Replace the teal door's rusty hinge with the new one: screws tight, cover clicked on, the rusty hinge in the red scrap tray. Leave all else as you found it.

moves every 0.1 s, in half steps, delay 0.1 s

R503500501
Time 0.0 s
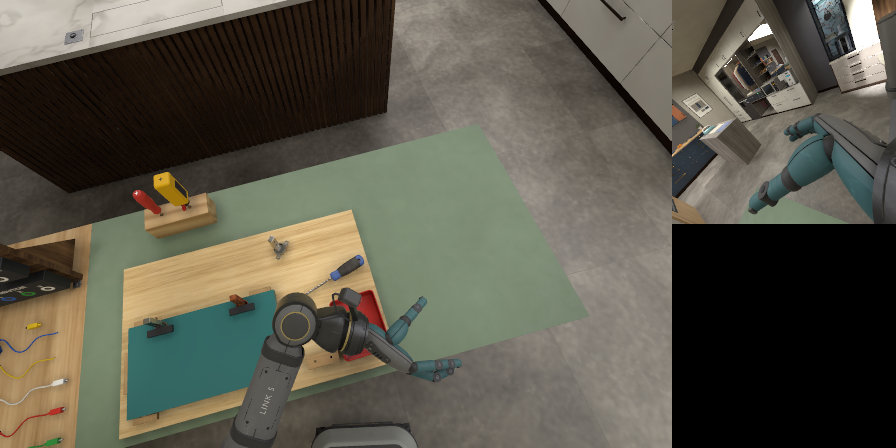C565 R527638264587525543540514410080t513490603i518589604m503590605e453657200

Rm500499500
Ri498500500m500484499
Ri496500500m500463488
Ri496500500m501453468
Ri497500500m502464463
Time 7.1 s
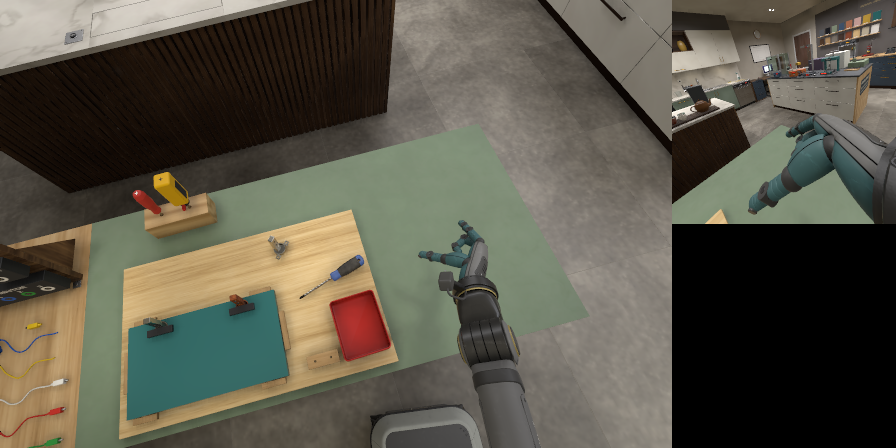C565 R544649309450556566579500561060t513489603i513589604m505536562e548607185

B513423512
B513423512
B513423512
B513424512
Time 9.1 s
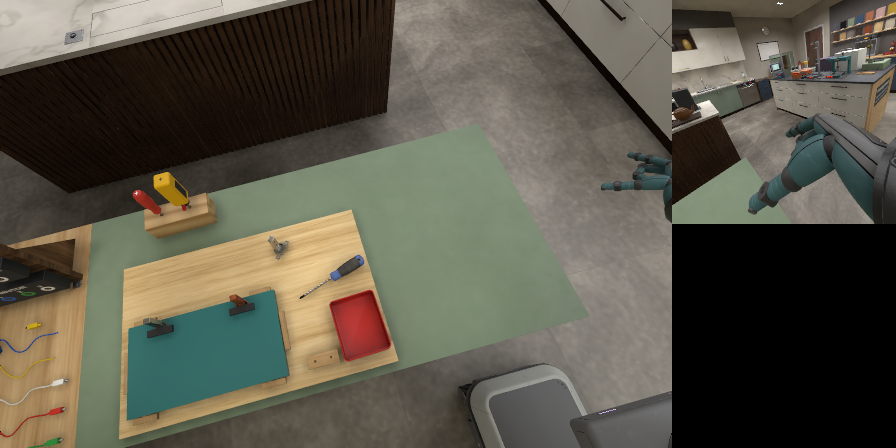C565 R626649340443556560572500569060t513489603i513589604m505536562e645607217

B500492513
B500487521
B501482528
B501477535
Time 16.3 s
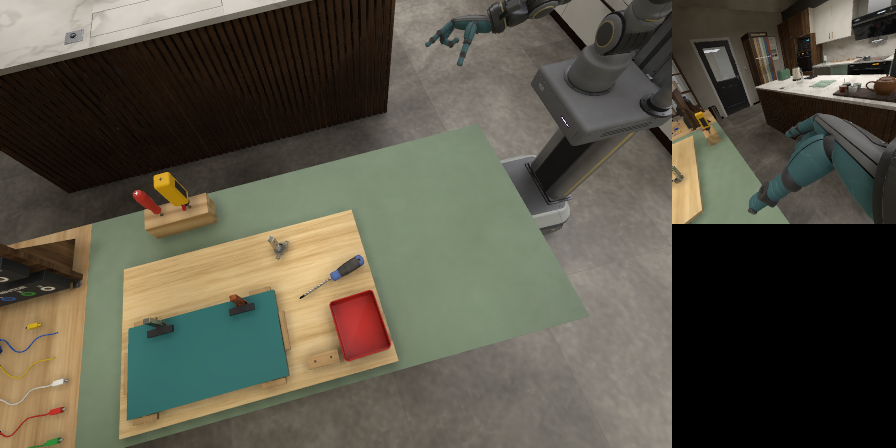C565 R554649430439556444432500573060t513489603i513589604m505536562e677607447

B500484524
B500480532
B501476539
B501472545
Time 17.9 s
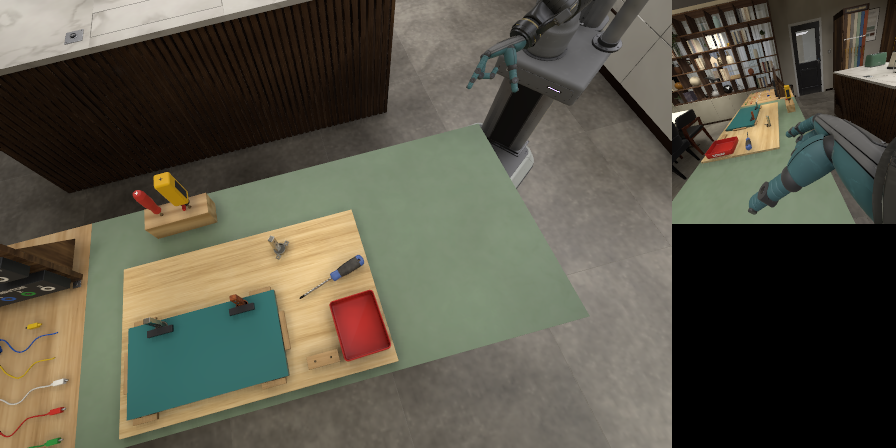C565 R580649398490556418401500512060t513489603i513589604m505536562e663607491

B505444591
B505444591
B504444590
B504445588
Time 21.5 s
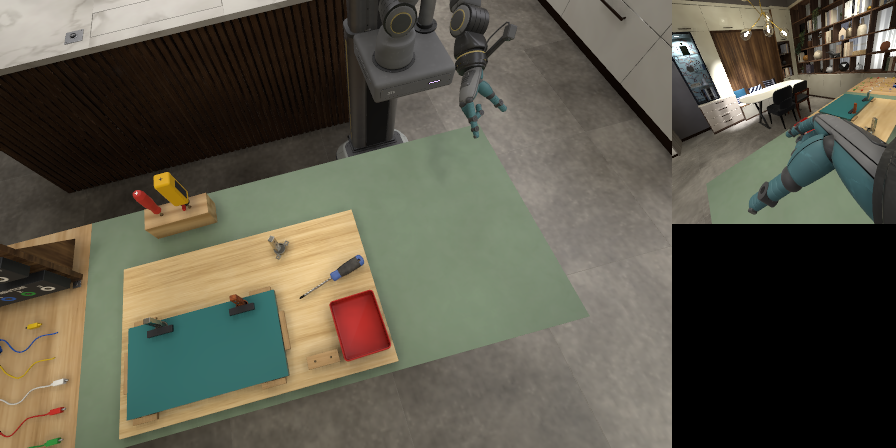C565 R563649373558556441428500430060t513489603i513589604m505536562e544607496

B502422500
B502421501
B502421501
B503422501
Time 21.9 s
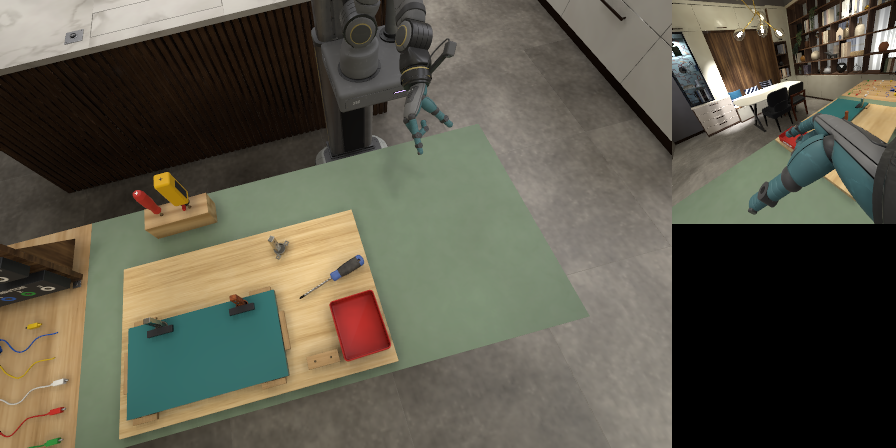C565 R532649364558556441429500430060t513489603i513589604m505536562e513607487

B503424500
B502426501
B502429501
B502432501
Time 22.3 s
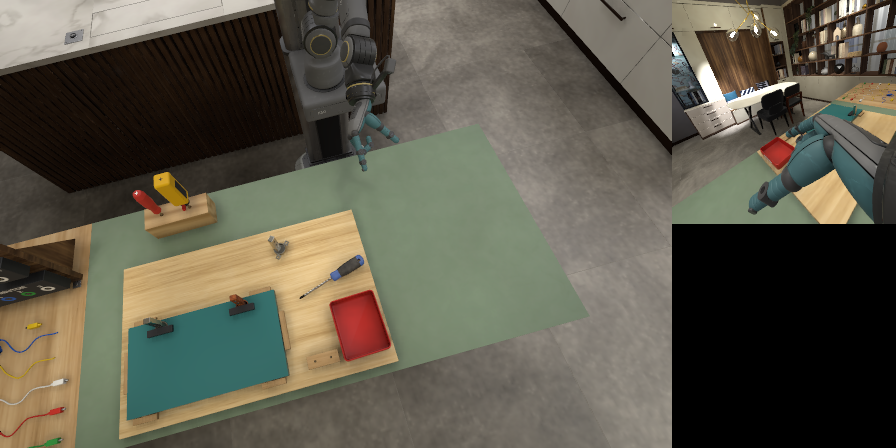C565 R503649356558556441429500430060t513489603i513589604m505536562e484607478

B502435500
B502439500
B502444500
B502450500
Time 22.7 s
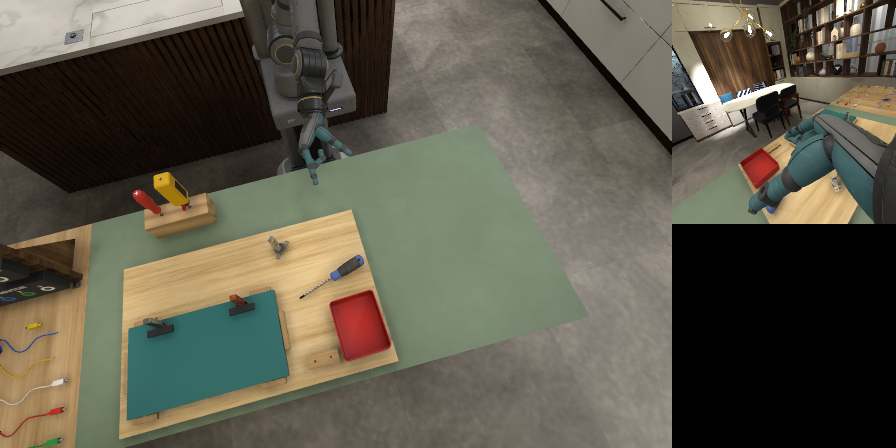C565 R477649348558556441429500430060t513489603i513589604m505536562e460607471

B501455500
B501461501
B501467501
B501474500
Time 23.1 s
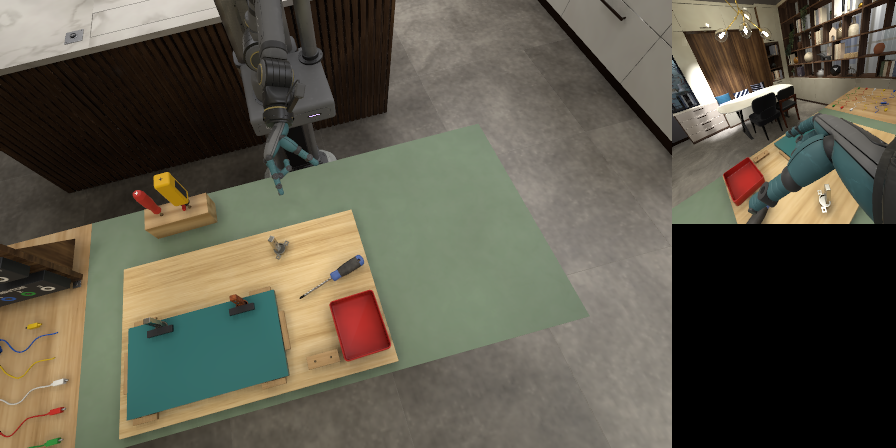C565 R464649344558556441429500430060t513489603i513589604m505536562e444607467

B501480500
B501487500
B500493500
hold
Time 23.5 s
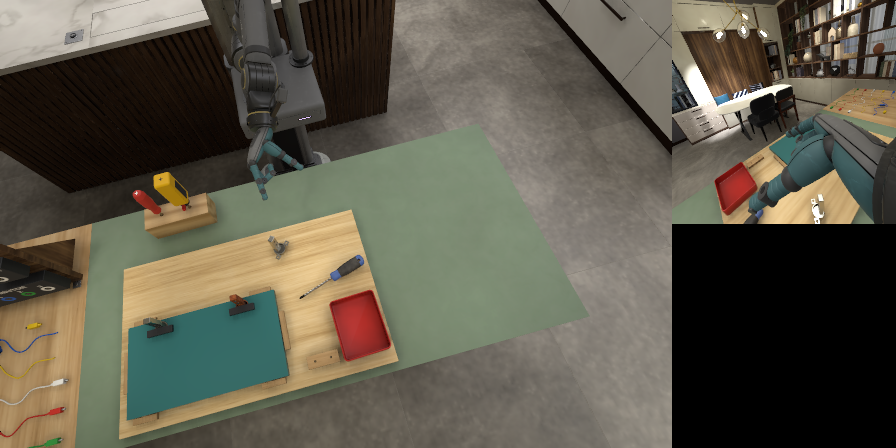C565 R458649342558556441429500430060t513489603i513589604m505536562e438607465

hold
hold
hold
hold
hold
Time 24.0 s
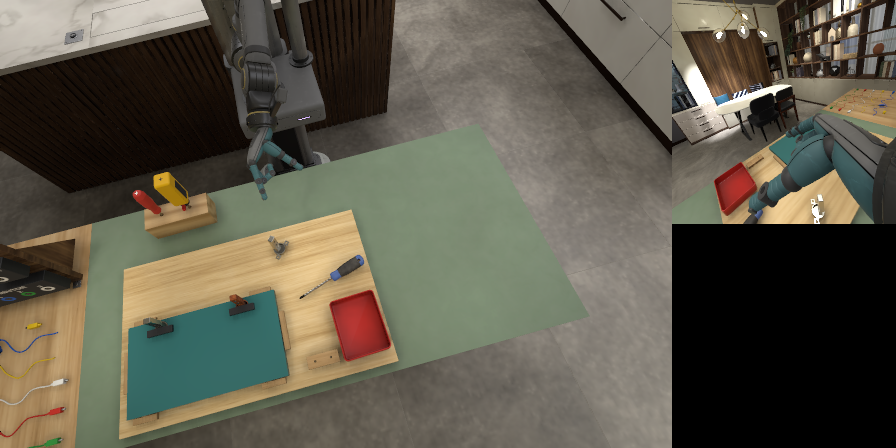C565 R458649342558556441429500430060t513489603i513589604m505536562e438607465

B503495500
B508484500
B516469500
B522457500
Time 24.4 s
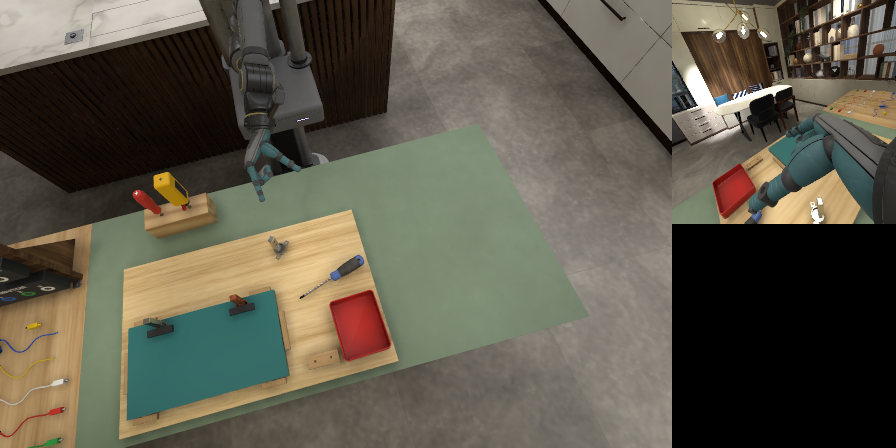C565 R454648339558556441429499430060t513489603i513589604m505536562e433607461

B527449500
B528445500
B528445500
B526450500
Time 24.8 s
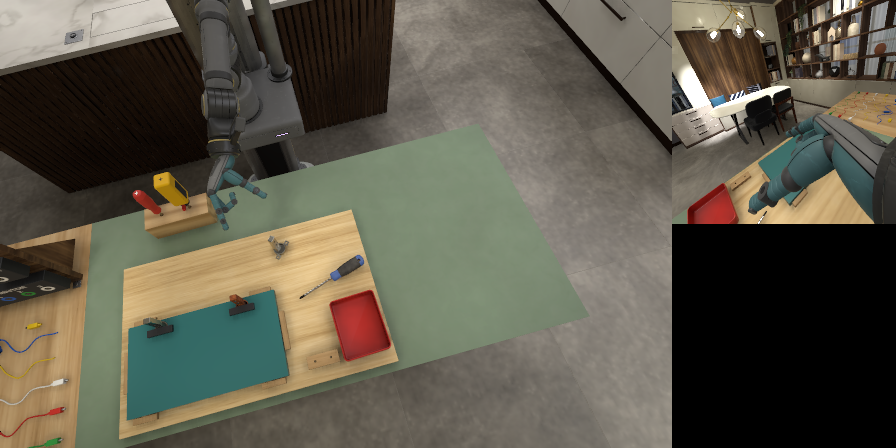C565 R435649322558556441429500430060t513489603i513589604m505536562e415607444

B522458500
B516469500
B509483500
hold
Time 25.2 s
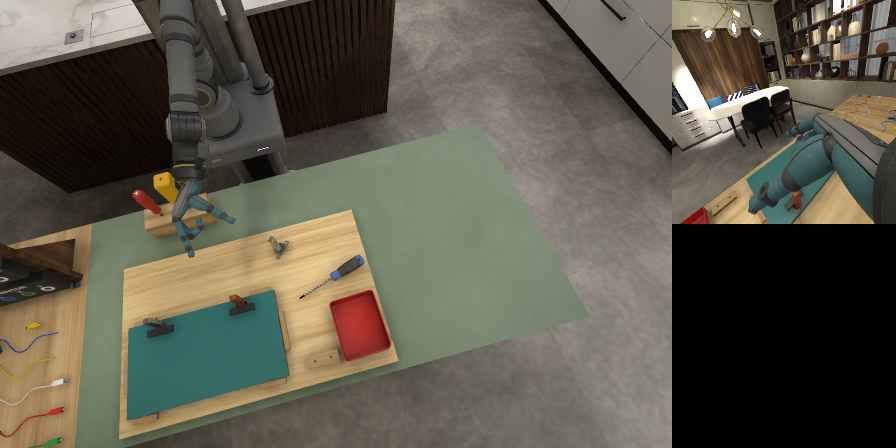C565 R423649311558556441429500430060t513489603i513589604m505536562e404607434

hold
hold
hold
hold
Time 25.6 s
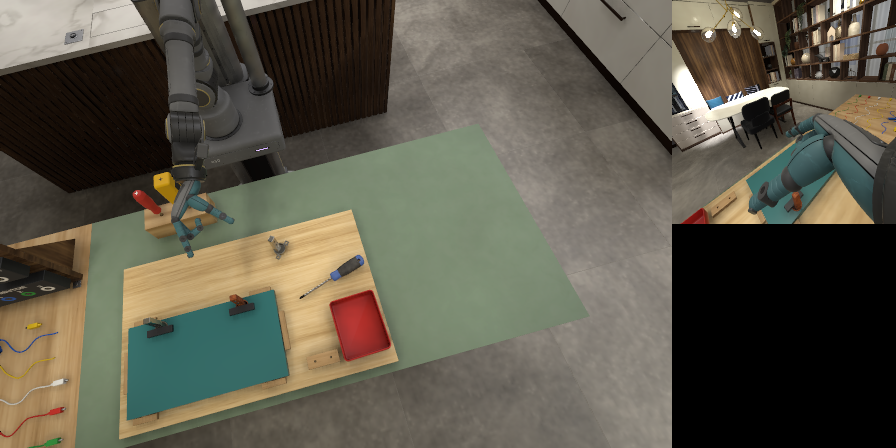C565 R424649312558556441429500430060t513489603i513589604m505536562e404607434

hold
R500498496
R501492477501506502500
R505482450504512503500
R506474413506522503500
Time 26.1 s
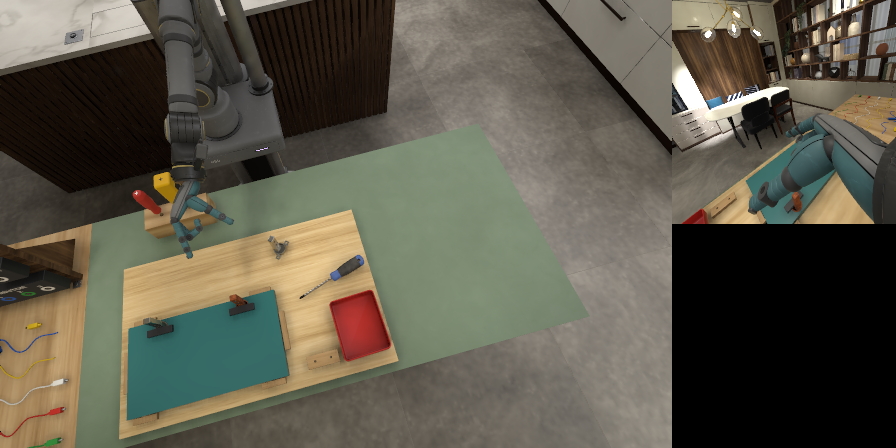C565 R424648310557556440428499431060t513489603i513589604m505536562e406607432

R507480388509532504500
R495518392514548506500
R480566415518560509500
R473612458517556507500
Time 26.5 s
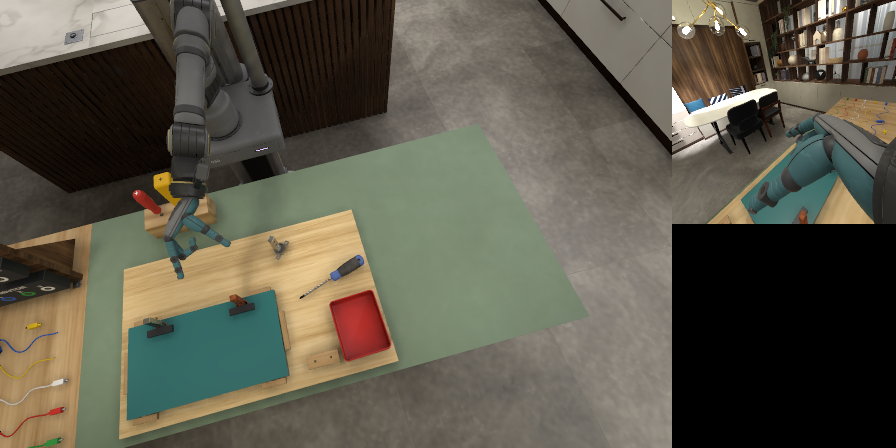C565 R424646295544561434417501445060t513489603i513589604m505536562e419618418

R472638494513542507500e572576469
R474650520507528505500e559558496
R476654533505518504500
R479656538504514503500
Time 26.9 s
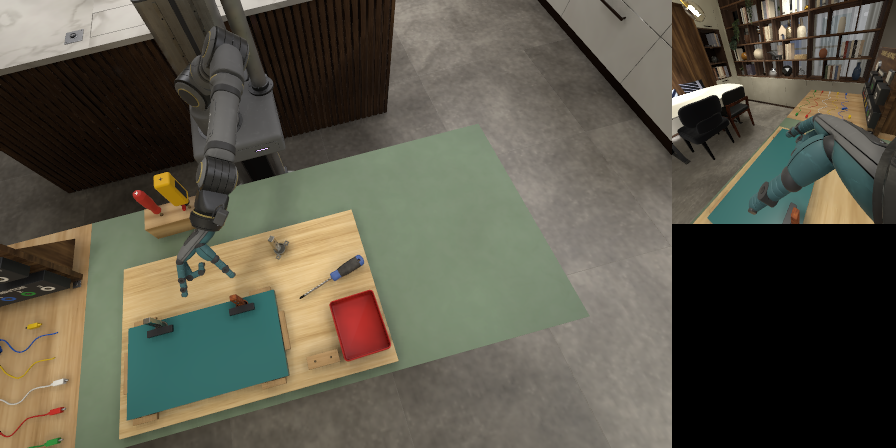C565 R420667293526567431406501465060t513489603i513589604m505536562e430628414

R482656539503514501500
R482654539503514501500
R483646536504512503500
R488626520
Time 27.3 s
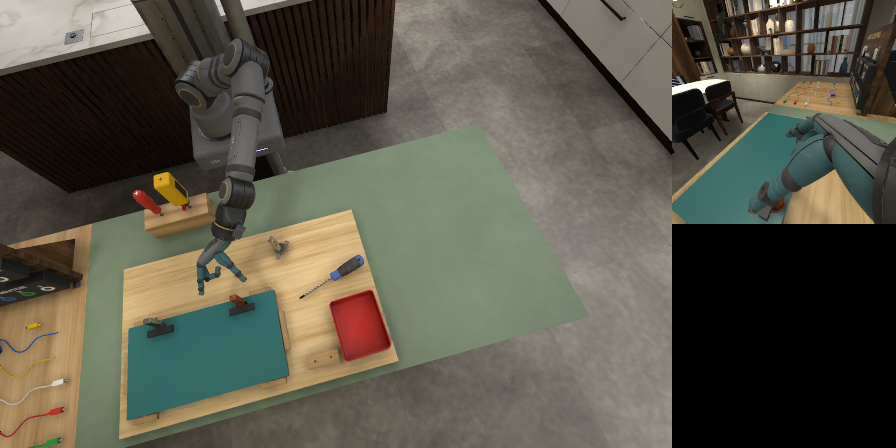C565 R417691299520568430404500472060t513489603i513589604m505536562e438639415

R492602502503506501500
R497570490
R500546487
R501524488
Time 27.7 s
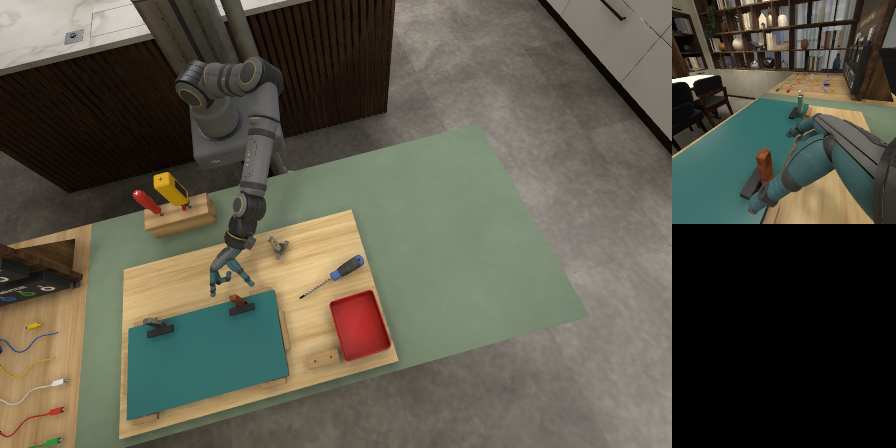C565 R416707299518569430403500475060t513489603i513589604m505536562e441648413

R499510494
hold
hold
hold
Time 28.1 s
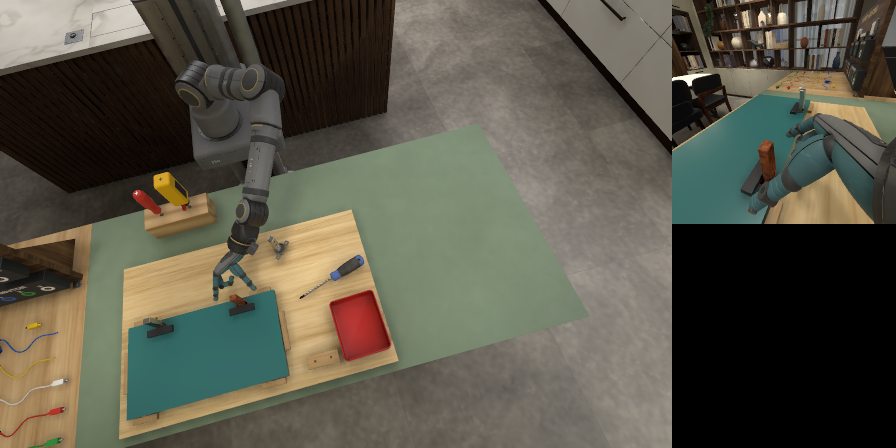C565 R416709299518569430403500476060t513489603i513589604m505536562e441649412

R502516486502500499500
R503534471501500497500
R505548461503500496500
R505550461
R504544469501498497500
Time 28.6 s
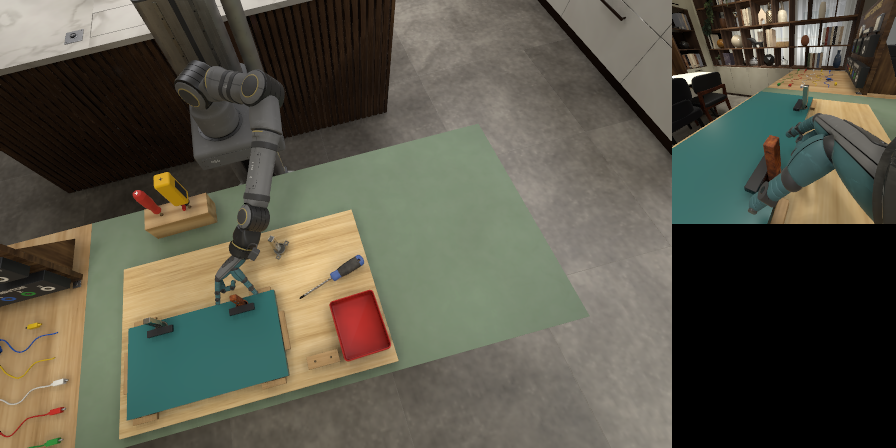C565 R417714295518570431403501476060t513489603i513589604m505536562e440654407

R502538478
R501524488
R499514494499500498500
R502506495m501501502
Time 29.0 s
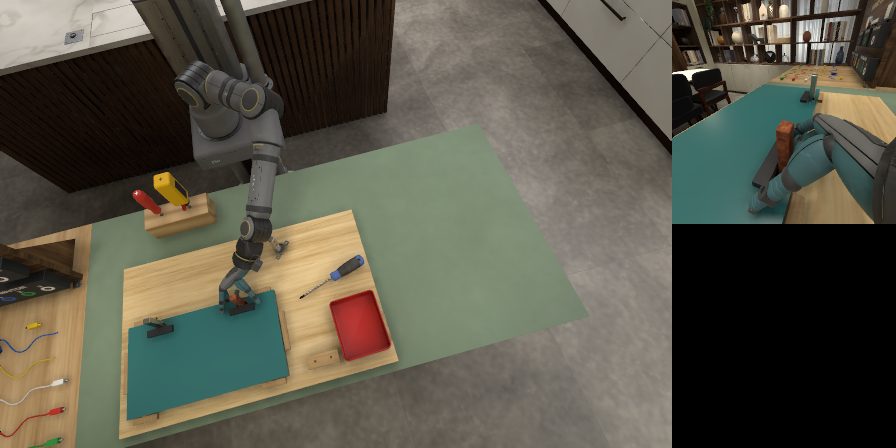C565 R418719292519570431403502475060t513489603i513589604m505536561e439658404

hold
hold
Rt500503501i500498501
Rt500508501i499492501
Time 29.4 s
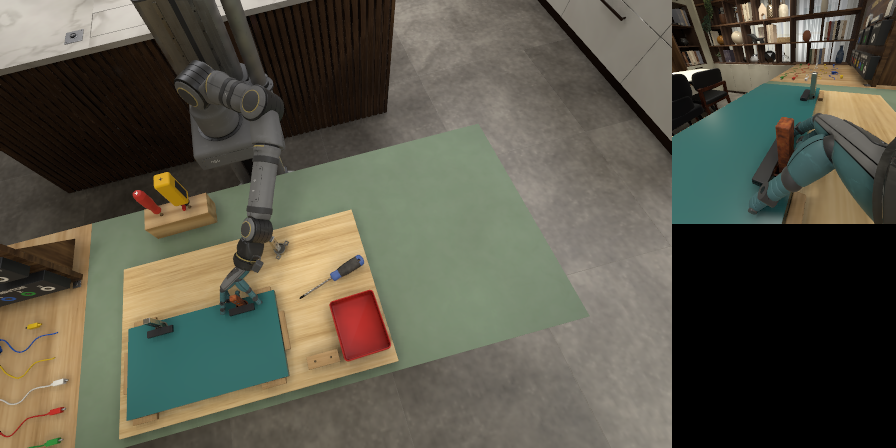C565 R418720291519569431403502475060t513490603i513589604m506537561e439658404

Rt500511501i500489501m499500501
Rt500512501i500488501
Rt500508502i500491502
R501502497t501527500i500473501m500500498
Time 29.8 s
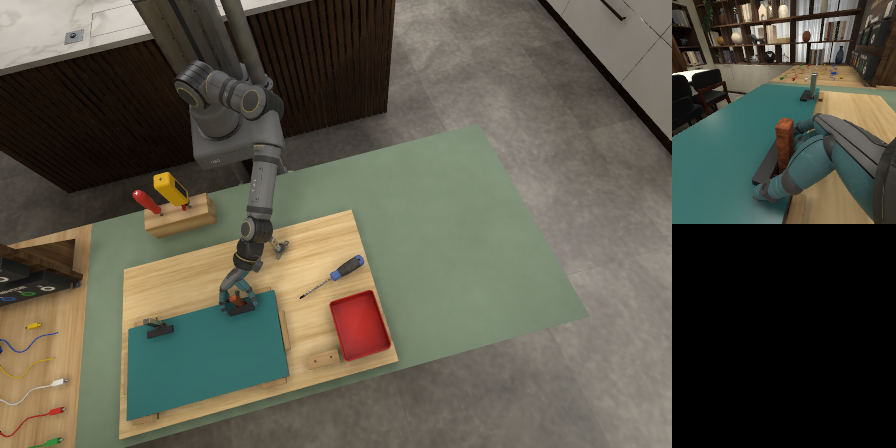C565 R418720291519569430403502475047t513499605i514580606m505537562e439658404

Rt502545493i501456494
Rt503549489i502453489m500500497
Rm500500497
Rt504548488
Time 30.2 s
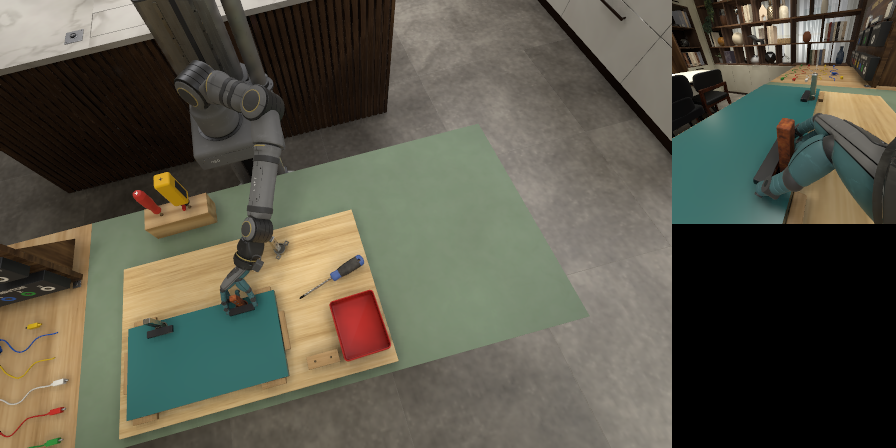C565 R418720292519569431403502475041t514503606i516575607m505537558e439658404

Rm500500497
hold
hold
R498502496500500504500m500500498
R500500496499498507500e501506497
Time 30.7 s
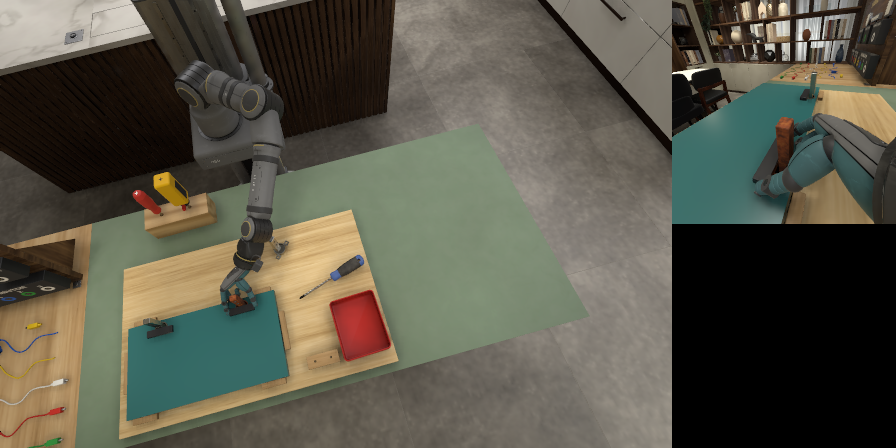C565 R418720292519569431403503476040t514503606i517575607m505537555e439658404

R500498496498498510500
R500498496498498513500m500501498
R500496496496500513500
R501498497496500513500
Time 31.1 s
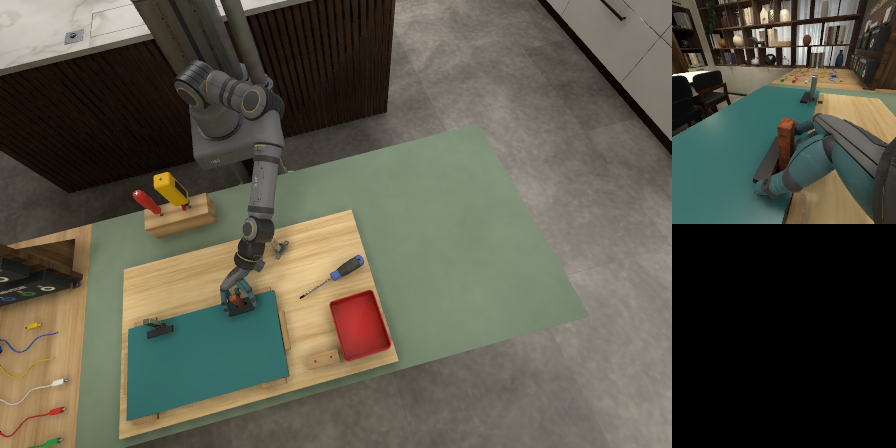C565 R418719292516570430403498475041t514503606i518575607m505538553e440659405

R501498497496500513500
R501498497496500513500
R499496498498500513500t505547488i498454488
R499496498499500507500
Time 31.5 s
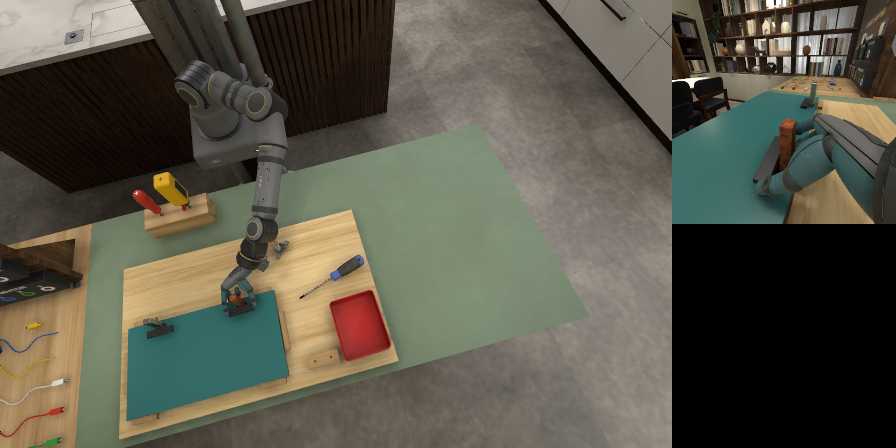C565 R418718291512569429404491475041t513503606i518575607m505538553e441662406

R496492497503500496500
R495486498504500487500
R495484498504500482500
R497486499504500482500
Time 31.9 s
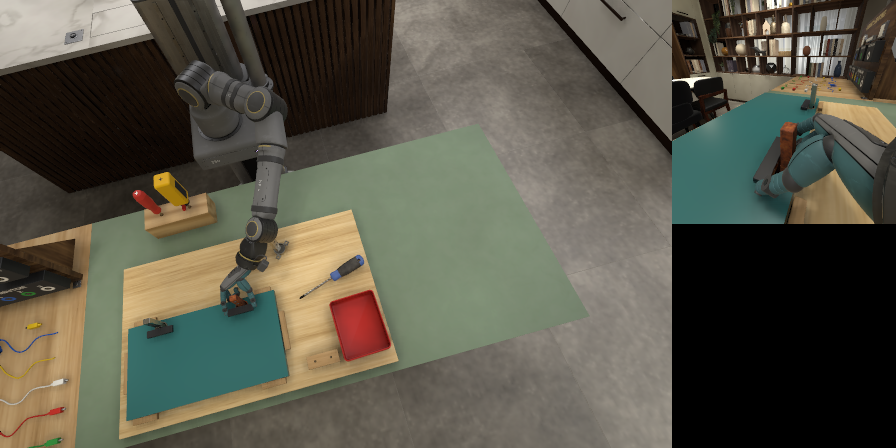C565 R418717291515570430403495475041t514503606i516575607m505538553e440659405

hold
hold
hold
hold
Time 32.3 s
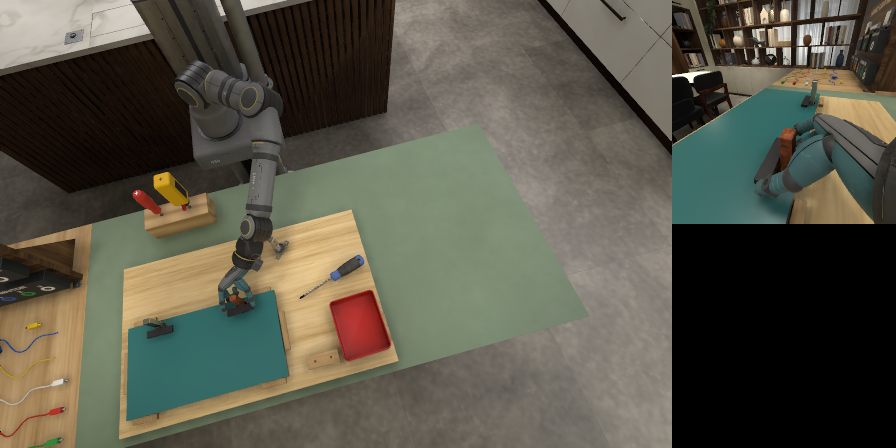C565 R418716291518570431403500475040t514503606i516576607m505538553e439656405

R497476499t506544490i500457490
R497452499t505536495i499465495
R499424498t504527498i499474498
R494412497t500522499i501479500
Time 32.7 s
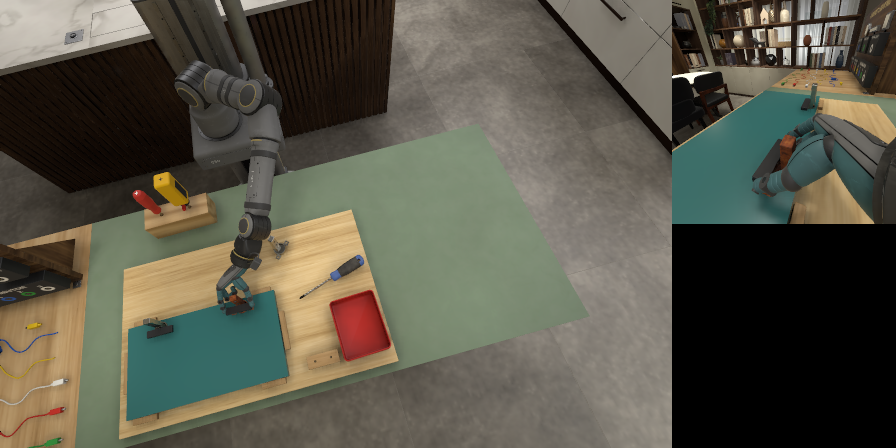C565 R418709291518570431403500475041t518502606i512575607m505538553e438652405

R471420493t498519499i501483500
R441440486t497517500i501486500
R406466479t496515500i501487500
R382486474t497513500i501487501
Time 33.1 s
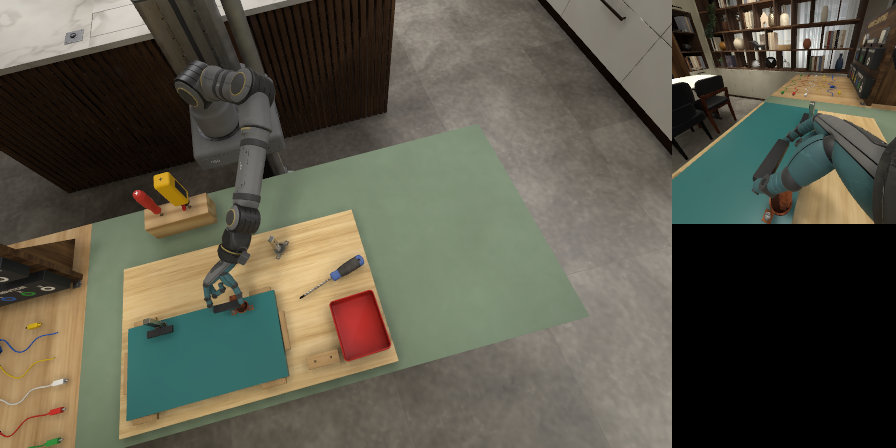C565 R412700289518570431403500475042t515502605i512577606m505538553e435645404

R378506474t498512500i501488501
R386524476
R414554482t499511501i501488501
R444580489
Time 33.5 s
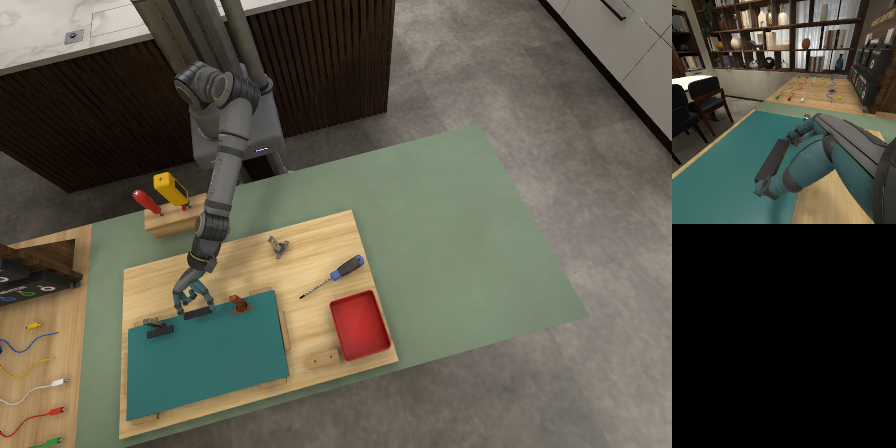C565 R394703285518570431403500475042t513502605i512577607m505538553e428643397

R472592494t500511500i502488500
R487586498t500512500i502489501
R495568498
R498550501t499512500
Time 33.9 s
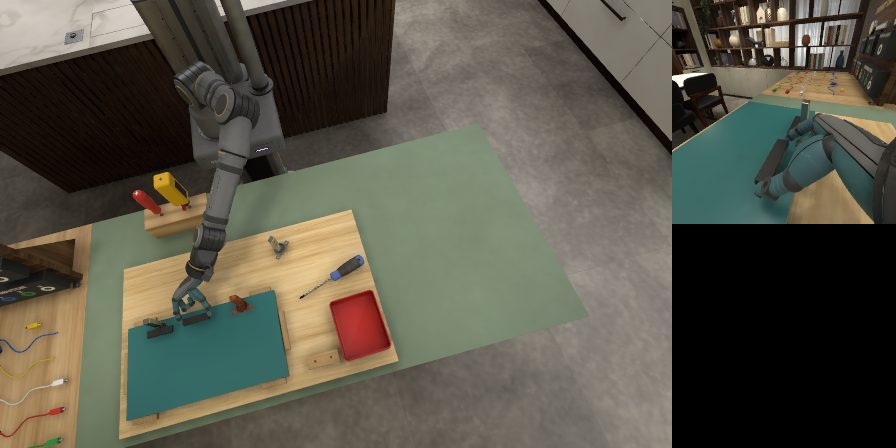C565 R391716284518570431403500475042t513502605i514577607m505538553e428652393

R498530501
Rt500508500i500491500
Rt500503500i500497500
Rt499500500i500501500
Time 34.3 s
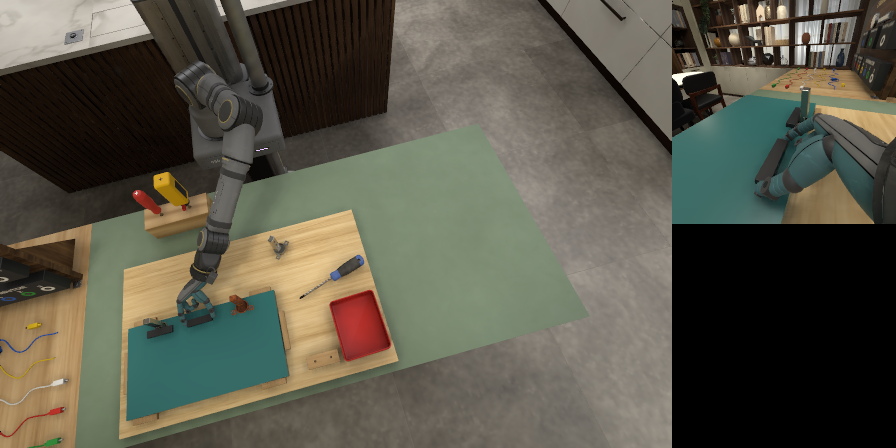C565 R390719285518569430403501475043t514502605i514577606m505538553e428654393

Rt499499500i500502500
Rt499498500i500502500
Rt499497500
Rt498492499i500505499m500500501
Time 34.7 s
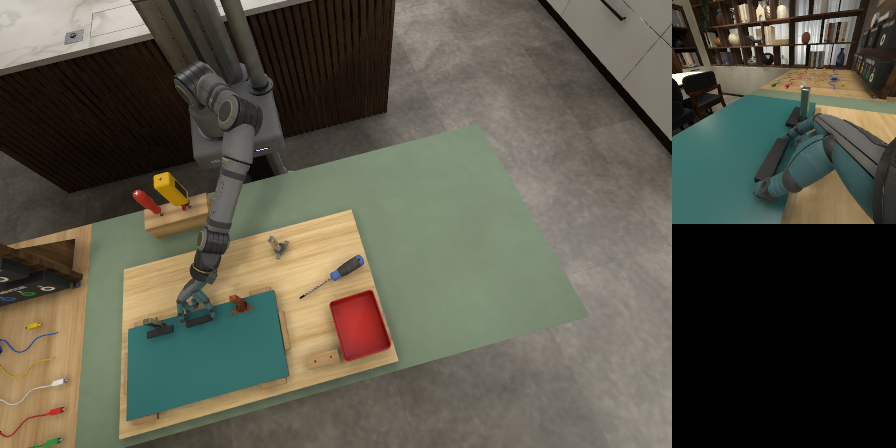C565 R390720285518569430403501475046t515501605i514580606m505538553e428654393

Rt497489498i499508498m500499505
Rt497488497i498509497m500498506
Rt497490496i499505498m500499506
Rt498493497m500500505
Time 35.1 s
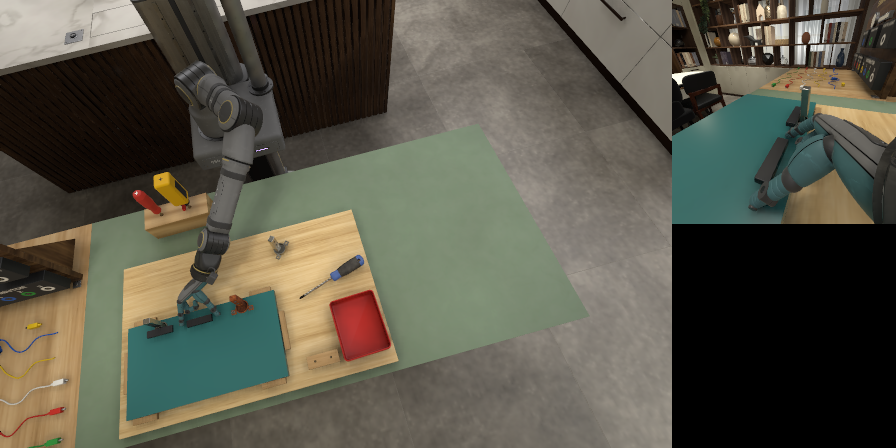C565 R391720285518570431403500475061t513488603i513588604m505536558e428654393

hold
Rt501501501m500500502
Rt501504502i500504499m500500501
Rm500500501
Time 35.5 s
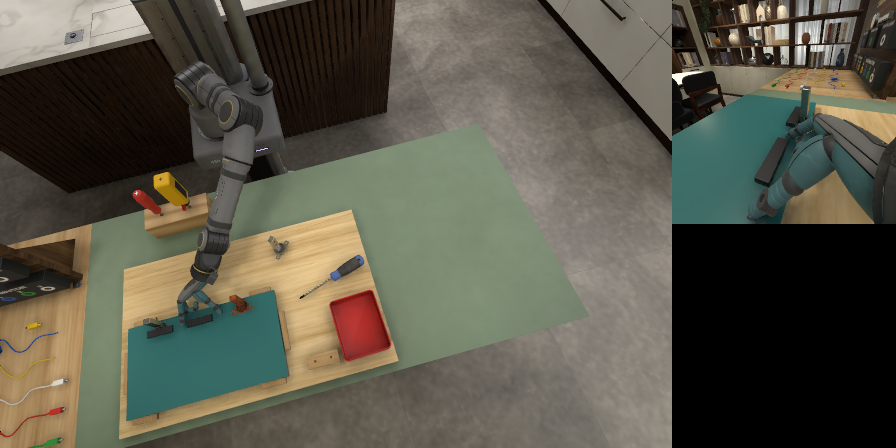C565 R391720285518570431403500475063t512486602i513587605m505536562e428654393

hold
Ri500501500
Ri500499500
hold
